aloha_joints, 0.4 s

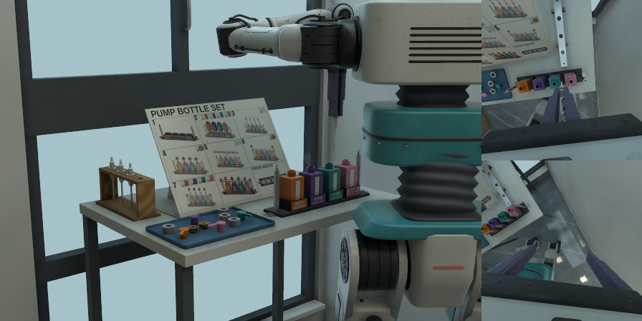R joints 149 47 -110 115 -45 98 -117, 316 -199 421, 0 0 -100, 0 -100 0, 128. L joints 91 40 -79 114 -84 101 113, 395 151 246, -1 1 -100, 63 -78 -1, 12. Torso joints 393. Base. Camera -1287 416 465, 98 0 -21, 0 -100 0
[1.594, 0.702, -1.374, 1.990, -1.460, 1.770, 1.980, 0.09, 2.609, 0.826, -1.928, 2.005, -0.781, 1.703, -2.036, 1.00, 0.393, 0.000, 0.000, 0.000]

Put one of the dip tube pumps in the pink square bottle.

[1.589, 0.591, -1.416, 1.915, -1.498, 1.721, 2.012, 0.00, 2.611, 0.825, -1.925, 1.997, -0.777, 1.710, -2.039, 1.00, 0.389, 0.000, 0.000, 0.000]
